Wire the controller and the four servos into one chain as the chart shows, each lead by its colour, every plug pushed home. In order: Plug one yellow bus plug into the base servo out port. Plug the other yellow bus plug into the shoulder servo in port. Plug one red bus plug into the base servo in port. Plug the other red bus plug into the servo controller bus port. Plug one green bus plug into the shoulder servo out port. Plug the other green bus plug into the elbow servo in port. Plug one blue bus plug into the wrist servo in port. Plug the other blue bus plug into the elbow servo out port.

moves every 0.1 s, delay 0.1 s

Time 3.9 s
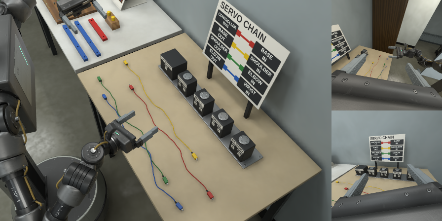C552 R480720409571507570570483431110e404753317 L432671476564529428424505435110e382665585

hold
R500498500 L500498500
R500493500e500493500 L500493500e500493500
R500485500e499486500 L500486500e500486500
R499478500e500479500 L499479500e500479500
R499473500e503474498 L499474500e499475500
R500472500e504472497 L499471500e499474499
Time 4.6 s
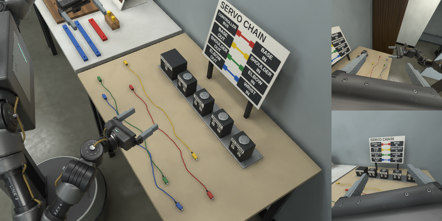C552 R480715409571507570570483431110e404747317 L432666476564529428424505435110e382660585

R500474500e503474498 L500474500e500475500
R500479500e500478500 L500478500e500478500
R500478500e500478500 L501478500e500478500
R500478500e500478500 L500478500e500478500
R500478500e500479500 L500479500e500479500
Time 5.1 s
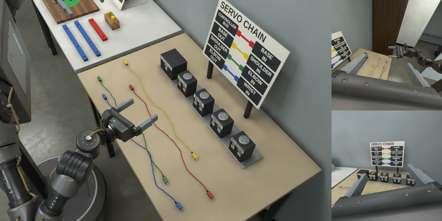C552 R480702409571507570570483431110e405735316 L432653476564529429424505435110e382648585

R500479500e499479501 L500479500e500479500
R500479500e499479501 L500479500e500479500
R500479500e499479500 L500478500e500478500
R500478500e500479500 L500478500e500479500
R499480500e498480501 L500480500e500480500
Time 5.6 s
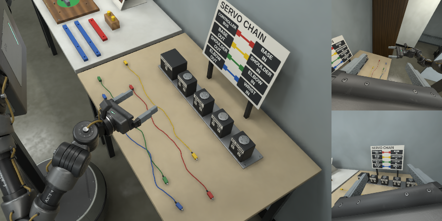C552 R480692409571507570570483431110e405724316 L432642476564529429424505435110e382637585

R499485500e494486504 L499486500e501483501
Re495492503 L499493500
hold
hold
L501498500
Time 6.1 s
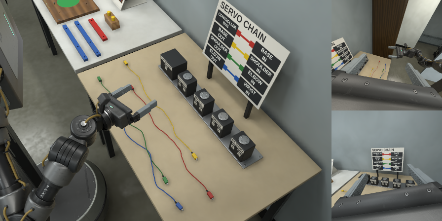C552 R480686409571507570570483431110e404718317 L431636476564529429424505435110e382630585

hold
R500499500
B500500502
B500500511
B500500525
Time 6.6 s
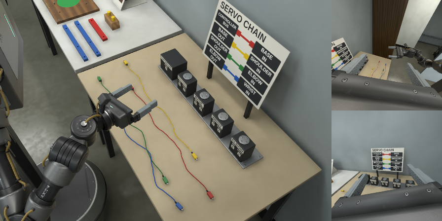C552 R480686409571507570570483431110e404718317 L432636476564529429424505435110e382630585

R500499502 L500500502 B500500540
L499500503 B500500552
R499499503 B500500563
B500500570
R499500501 L499499501 B500500576
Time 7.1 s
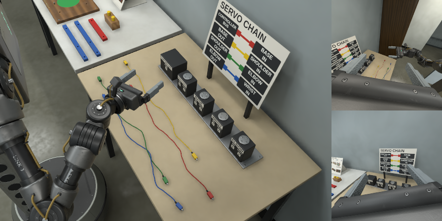C552 R483686431559507580580483442110e422718328 L425636490573529439435505424110e360630590

B500500577
R500499500 B500500577
L499500500 B500500572
B500500564
L500500499 B500500553
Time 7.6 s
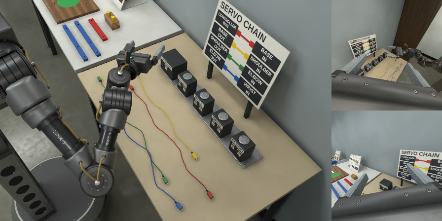C552 R480686471536507593592483466110e449718356 L409636512587529461458505410110e318630591

B500500541
R501500498 B500500527
B500500513
R501500497 L502500499
hold
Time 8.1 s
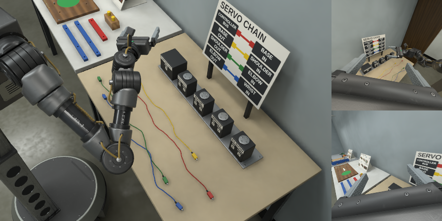C552 R475685490523507597596483478110e459718372 L398636521592529473470505405110e299630588

R500500499 L501500499
hold
hold
hold
R501500500
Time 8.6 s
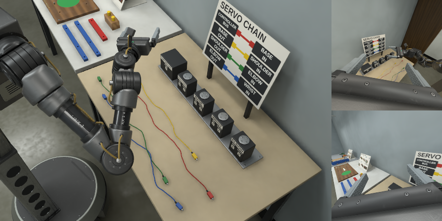C552 R475686489523507597596483478110e459718371 L399636521592529473470505405110e300630588

R509503500500503503500
R525510499500509508500
R543519498500516515500e500503506
R560530495500523521500e501504507
R573543488499530526500e502504510
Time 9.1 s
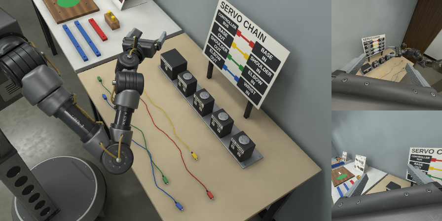C552 R484689489533510594594493468110e459719372 L399636520592529473470505405110e300630588

R580557479499537530500e501507514
R582571467498543532500e501507516
R576584455497548533500e501508518
R564592442496553532500e501508519
R547594432494556529500e501508520
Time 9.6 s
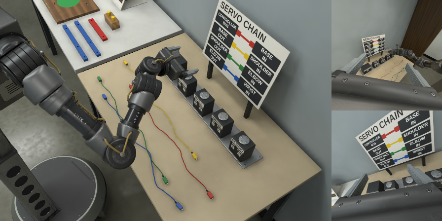C552 R519714480568535565559527424110e459722378 L399636521592529473470505405110e300630588

R529590426492556524500e501508521
R511581423489555520500e502507521
R495566425487552515500e502507520
R485550432485547510500
R479537441485541506500
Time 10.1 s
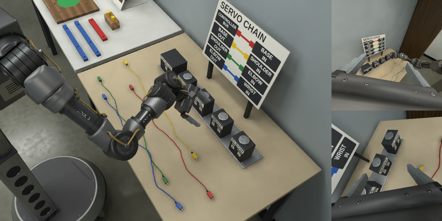C552 R536760443568571481455520413110e459725388 L399636521592529473470505405110e300630588

R478524454486533503500
R480515465488525502500
R485508477491517501500
R492503489495509500500
R496501496
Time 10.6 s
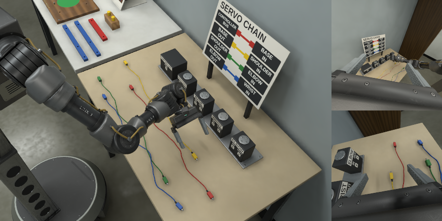C552 R528772422543566438417501444110e460727393 L399636521592529473470505405110e300630588

hold
hold
hold
R501503499500500500460
R503508498500500500460
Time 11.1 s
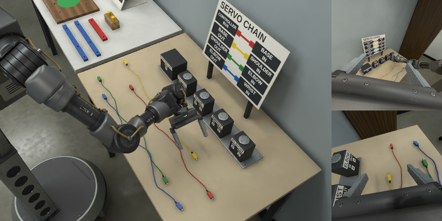C552 R526773420540564434414500448110e460727394 L399636521592529473470505405110e300630588

R504515496500500500460
R505521496500500500460
R504524496500500500460
R503525498500500500460
R502525498501500500463
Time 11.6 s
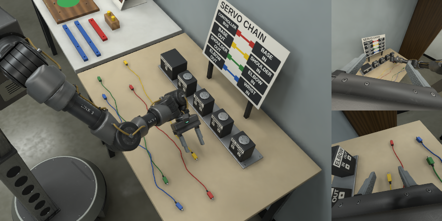C552 R528782418539564434414500449056e461727395 L399636521592529473470505405110e300630588

R501524499
R501519499
R500514500500500500500
R500512500
R499513501
